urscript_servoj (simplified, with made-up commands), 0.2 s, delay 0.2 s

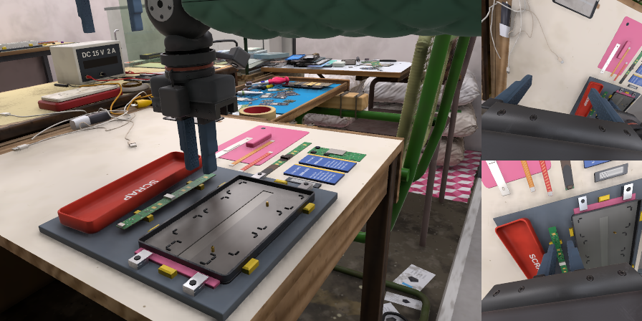R joints 89 17 -90 106 89 -91 96, 649 140 52, 0 -1 -100, -11 -99 1, 22. L joints 108 59 -95 99 100 -99 40, 778 400 235, 0 0 -100, 0 -100 0, 110. Torso joints 457. Camera 239 -161 253, 80 46 -37, 48 -88 -6
right: servoj([1.5576, 0.2882, -1.5640, 1.8536, 1.5481, -1.5803, 1.6778])
right: rq_move(204)
left: servoj([1.8833, 1.0259, -1.6495, 1.7201, 1.7531, -1.7288, 0.7020])
left: rq_move(0)
set_torso([0.457])

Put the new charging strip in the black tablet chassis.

right: servoj([1.5476, 0.2574, -1.5638, 1.9333, 1.5443, -1.5823, 1.7878])
left: servoj([1.8807, 1.0258, -1.6507, 1.7210, 1.7510, -1.7254, 0.7024])
set_torso([0.459])
